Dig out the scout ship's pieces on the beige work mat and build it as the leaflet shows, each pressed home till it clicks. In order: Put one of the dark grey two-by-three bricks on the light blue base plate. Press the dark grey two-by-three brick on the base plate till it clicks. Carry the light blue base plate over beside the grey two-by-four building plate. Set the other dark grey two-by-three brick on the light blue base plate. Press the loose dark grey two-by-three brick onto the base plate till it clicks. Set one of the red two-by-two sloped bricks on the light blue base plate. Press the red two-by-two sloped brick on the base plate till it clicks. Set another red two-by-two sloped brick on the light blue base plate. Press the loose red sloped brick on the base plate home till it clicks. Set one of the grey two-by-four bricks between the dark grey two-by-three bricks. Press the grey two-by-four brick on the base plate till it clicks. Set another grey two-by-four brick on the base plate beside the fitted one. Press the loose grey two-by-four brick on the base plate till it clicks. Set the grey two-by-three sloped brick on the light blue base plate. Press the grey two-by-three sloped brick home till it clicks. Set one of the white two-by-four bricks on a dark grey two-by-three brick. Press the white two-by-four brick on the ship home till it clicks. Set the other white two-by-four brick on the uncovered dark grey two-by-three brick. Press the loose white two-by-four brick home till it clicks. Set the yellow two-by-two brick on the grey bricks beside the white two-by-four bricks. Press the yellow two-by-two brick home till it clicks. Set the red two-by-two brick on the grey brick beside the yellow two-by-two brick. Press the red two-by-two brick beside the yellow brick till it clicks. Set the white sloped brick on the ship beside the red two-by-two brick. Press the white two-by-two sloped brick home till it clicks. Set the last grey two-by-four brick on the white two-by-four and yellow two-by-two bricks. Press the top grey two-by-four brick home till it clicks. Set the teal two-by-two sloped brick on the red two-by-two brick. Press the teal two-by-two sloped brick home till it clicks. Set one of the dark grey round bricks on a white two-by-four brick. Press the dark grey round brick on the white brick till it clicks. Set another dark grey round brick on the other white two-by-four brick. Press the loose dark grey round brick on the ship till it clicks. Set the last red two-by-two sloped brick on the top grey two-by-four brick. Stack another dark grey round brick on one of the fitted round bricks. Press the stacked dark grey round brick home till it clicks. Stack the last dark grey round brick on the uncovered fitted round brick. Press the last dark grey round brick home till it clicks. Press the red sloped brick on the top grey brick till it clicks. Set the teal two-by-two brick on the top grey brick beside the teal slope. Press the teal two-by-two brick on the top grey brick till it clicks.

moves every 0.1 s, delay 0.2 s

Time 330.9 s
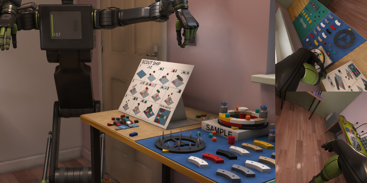C510 R368515619500600500503500400096t515488623i521606624m504606625r487607622l472604602e302497672 L541513613488595528445470578003t516466623i516441624m507455563r490457556l478458551e528477693

L446501504500484501500e495498492
L446508507499485501500e496502493
L448516510499486500500e496506493
L451521512498488500500
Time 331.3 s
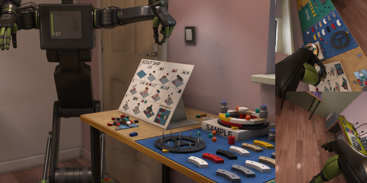C510 R368515619500600500503500400096t515488623i521606624m504606625r487607622l472604602e302497672 L517513613482595524428471563003t516465623i516440625m507455563r490457556l478458551e527477691

L455528515498490499500
L460533516498492498500
L465538517498495498500t501490497i502510497
L470542518498496498500t500494499i501506499
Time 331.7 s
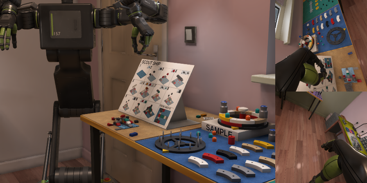C510 R368515619500600500503500400096t515488623i521606624m504606625r487607622l472604602e302497672 L498525618481597518418474552003t516465623i516440625m507455563r490457556l478458551e526481689

L476546518498498497500t500496499i501504499m499501501e498516498
L481548517497499496500r500500501l501501501e497514497
L486549516497500495500m500501502
L490551516497502495500r500501501
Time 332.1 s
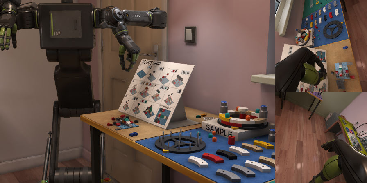C510 R368515619500600500503500400096t515488623i521606624m504606625r487607622l472604602e302497672 L487545625485598514415480549004t515466624i516440625m506455563r490457556l478458551e525488688

L495551514497503495500
L499553513496503494500
L503553511496504494500
L506551509496504494500t501495499i501506499e495519500
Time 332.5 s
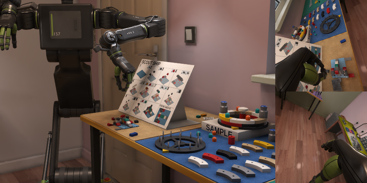C510 R368515619500600500503500400096t515488623i521606624m504606625r487607622l472604602e302497672 L485569631494599510416490553004t515466624i516440625m507456565r490458557l479459552e523498688

L507541507496503495500
L506528504497503496500t501493499i501508498
L504514502t501494499i500506498m500499499r499499499
L502503501499500499500t501495498i500505498r499500500
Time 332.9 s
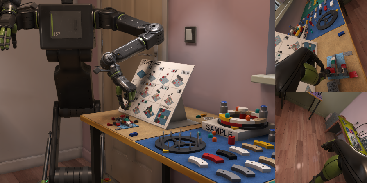C510 R368515619500600500503500400096t515488623i521606624m504606625r487607622l472604602e302497672 L487587634502600505419499558003t516466624i516440625m507456565r490458557l479459552e521505689

L500499501m499500500
Lt500495498
L500499501500501500500m500501501
L500503501499503500500
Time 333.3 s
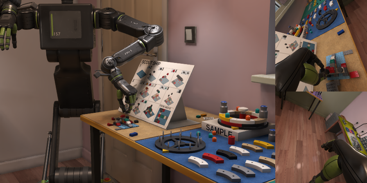C510 R368515619500600500503500400096t515488623i521606624m504606625r487607622l472604602e302497672 L488589634503600504419500558004t516466624i516440625m506455564r490458557l479459552e521506689

L500507502497504500500
L500507502498503500500
L500505501
L500503501
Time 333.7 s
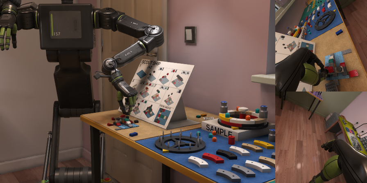C510 R368515619500600500503500400096t515488623i521606624m504606625r487607622l472604602e302497672 L488591634503600502421501562004t516466624i516440625m507456565r490458557l479459552e522507690

L500502501
hold
hold
hold
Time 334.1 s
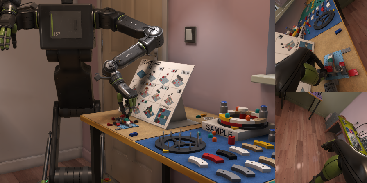C510 R368515619500600500503500400096t515488623i521606624m504606625r487607622l472604602e302497672 L488592634503600502422501562003t516466624i516440625m507456565r490458557l479459552e521508690

hold
hold
L500500501
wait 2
L501500500500501500500t501493498i501507498
L501500500500502500500t500495499i500504499
Lt501493498i501506498
Lt500494499i501505499
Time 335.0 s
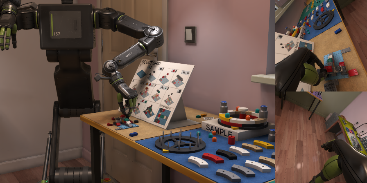C510 R368515619500600500503500400096t515488623i521606624m504606625r487607622l472604602e302497672 L488593634503600502422501563003t516466624i516441625m507456565r490458557l479459552e522508690

Lt500493498i501506498m500499499
Lt500495499i501504499
Lt500496499i500504499
L500499501t500499500i500501500m500501501
Lt500501500i500499500
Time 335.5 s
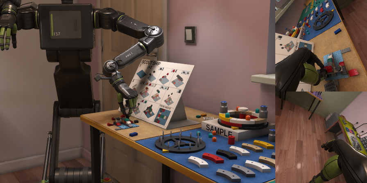C510 R368515619500600500503500400096t515488623i521606624m504606625r487607622l472604602e302497672 L488593634503600502423501563004t516467624i516440625m507456564r490458557l479459552e522508690

Lt500503500i500497500
L500498501t500503500i500497500
L500497501
L499494500t500502500i500498500m500500502r500500502l500501502
L499492501499501502500t500502500i500498500m500502504r500501504l500501504
L499490502498501503500i499498500m500500507l500501503
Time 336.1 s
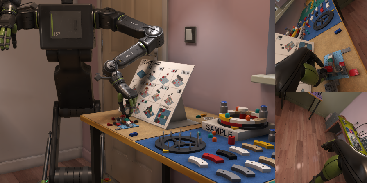C510 R368515619500600500503500400096t515488623i521606624m504606625r487607622l472604602e302497672 L489592634503600502423501563008t516470624i516437625m507456565r490458557l479459552e522507690

L495492507498500502500
L491495512t499501500r500500502l500500502
L492498510m499500502
Lm499500502r500500502
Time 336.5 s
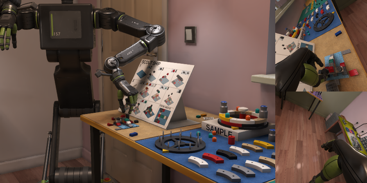C510 R368515619500600500503500400096t515488623i521606624m504606625r487607622l472604602e302497672 L488589635500600500423500564011t516471624i515435625m507457571r490459561l478460555e524506692

Lr500500502l501500502
Lr500500502
Lm500500501r500500502
L499501501l500500501
L498503502r500501501
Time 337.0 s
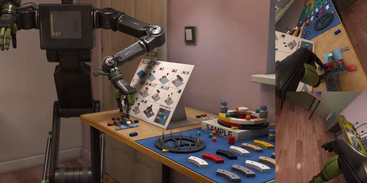C510 R368515619500600500503500400096t515488623i521606624m504606625r487607622l472604602e302497672 L486589637500600500423500564011t515472624i515435625m506457574r490459564l479460558e524507692

L498509503r500501501e496502496
L497514504
L497517507i500499501
L498520508
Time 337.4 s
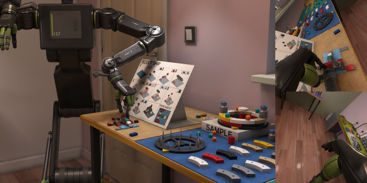C510 R368515620500600499503499400096t515488623i521606624m504606625r487607622l472604602e302497672 L485590637501600498423502563011t515472624i515435625m506457574r490460566l478460559e523507691

L501521507504501502500
L503519507
L501511505i500498502
L499502503
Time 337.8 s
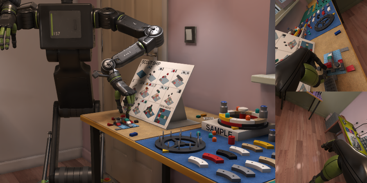C510 R367515620500600499503499400096t515488623i521606624m504606625r487607622l472604602e302497672 L486590637502600496423504563011t515472624i515436624m506457574r490460566l478460559e523507692

L499497502i499496502
L499494501
L500493501
Li500501499
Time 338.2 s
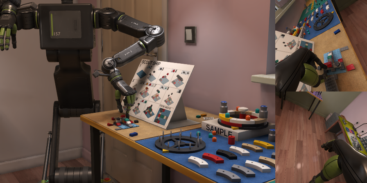C510 R368515619500600500503500400096t515488623i521606624m504606625r487607622l472604602e302497672 L485590637500600500423501564012t515472624i515434626m506457574r490460566l478460559e523507692

hold
hold
L501487499499497502500
L503473496498494504500
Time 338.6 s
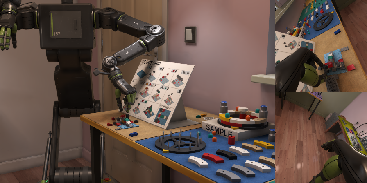C510 R368515619500600500503500400096t515488623i521606624m504606625r487607622l472604602e302497672 L485588637500600500423500564012t515472624i515434626m506457574r490460566l478460559e524506692

L510462492497491504500e510480505
L518457487496489504500
L525457482497488504500
L529460480498488503500
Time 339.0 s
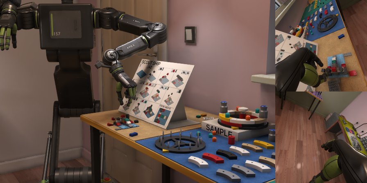C510 R368515619500600500503500400096t515488623i521606624m504606625r487607622l472604602e302497672 L488576634495600496417498556012t515472624i515434626m506457574r490460566l478460559e528499695

L533464479498488503500
L535467479498488502500
L538469479498488502500
L540471479499488501500
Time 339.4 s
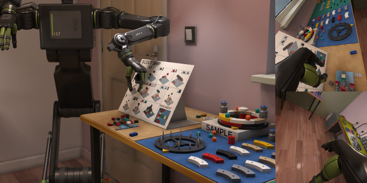C510 R368515619500600500503500400096t515488623i521606624m504606625r487607622l472604602e302497672 L502560625491599491408495540012t515472624i515434626m506457574r490460566l478460559e531493698

L542474480499489501500e499489496
L543477481499489502500
L545480484499489502500
L547483485500489502500
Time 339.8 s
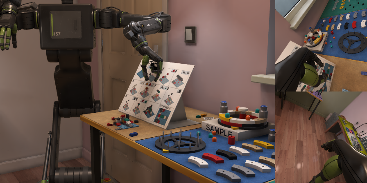C510 R368515619500600500503500400096t515488623i521606624m504606625r487607622l472604602e302497672 L520548615490599488403493523012t515472624i515434626m506457574r490460566l478460559e531489698

L549488487500489502500
L550492490500490503500
L552497495500491503500
L552503500499491503500e494499490
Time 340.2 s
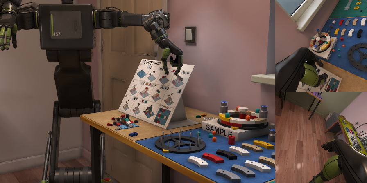C510 R368515619500600500503500400096t515488623i521606624m504606625r487607622l472604602e302497672 L541542609488598487401489507012t515472624i515434626m506457574r490460566l478460559e529488695

L550511506499493503500
L548516511500495504500
L544523518500496504500
L538528522499497504500
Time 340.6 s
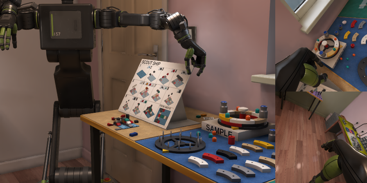C510 R368515619500600500503500400096t515488623i521606624m504606625r487607622l472604602e302497672 L564545610484598485402483495012t515472624i515434626m506457574r490460566l478460559e527489691

L532533526499499503500
L527535528500501502500
L522536530499502502500
L518538531499503501500
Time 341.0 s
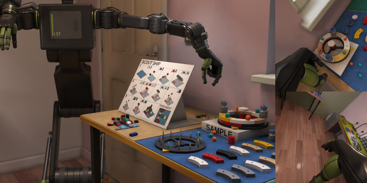C510 R368515619500600500503500400096t515488623i521606624m504606625r487607622l472604602e302497672 L580559620478596484403477493012t515472624i515434626m506457574r490460566l478460559e527495693

L514539533499504500500
L509540532498505499500
L505540532497506496500
L502540530497507493500e510509526
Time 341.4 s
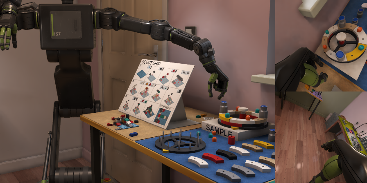C510 R368515619500600500503500400096t515488623i521606624m504606625r487607622l472604602e302497672 L587576633476596484403476498012t515472624i515434626m506457574r490460566l478460559e531502702

L498535522496506489500e507504520
L494527512494505487500
L493515502494503488500
L495505497495502491500
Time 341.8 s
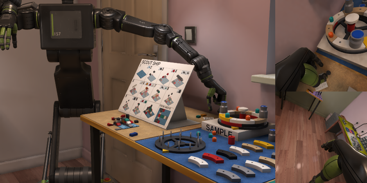C510 R368515619500600500503500400096t515488623i521606624m504606625r487607622l472604602e302497672 L589593644487597481401488508012t515472624i515434626m506457574r490460566l478460559e534505712

L497500497497501495500
hold
hold
hold
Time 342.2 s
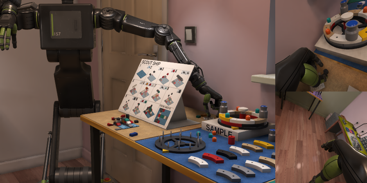C510 R368515619500600500503500400096t515488623i521606624m504606625r487607622l472604602e302497672 L587596643497597476401500512012t515472624i515434626m506457574r490460566l478460559e534505713

hold
hold
L498497501
hold
L499497501
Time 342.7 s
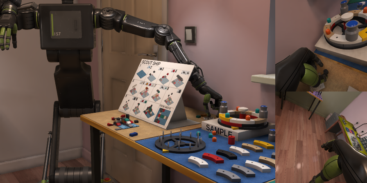C510 R368515619500600500503500400096t515488623i521606624m504606625r487607622l472604602e302497672 L587596643497597476401500512012t515472624i515434626m506457574r490460566l478460559e534505713

hold
hold
L498500499500501500500
L497502498500502499500
L498506499
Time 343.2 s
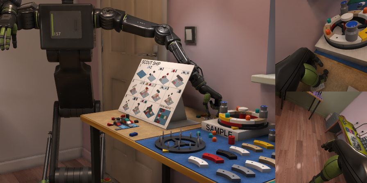C510 R368515619500600500503500400096t515488623i521606624m504606625r487607622l472604602e302497672 L587596642497597476401499512012t515472624i515434626m506457574r490460566l478460559e534505713

L499508501
L498508501
L499506501
L499503501
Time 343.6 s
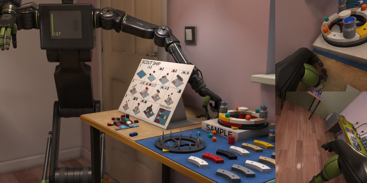C510 R368515619500600500503500400096t515488623i521606624m504606625r487607622l472604602e302497672 L587600642497597476401500514012t515472624i515434626m506457574r490460566l478460559e533508711

hold
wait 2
Lt500496500i500505500
hold
Li500506500
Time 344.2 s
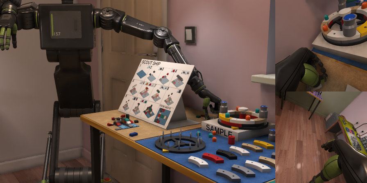C510 R368515619500600500503500400096t515488623i521606624m504606625r487607622l472604602e302497672 L587600642497597476401500513012t515472624i515434625m506457574r490460566l478460559e532509711

Lt500496500i501507499
Li501507499
Lt500499501i501505500
Lt501497499i501506498m500500499
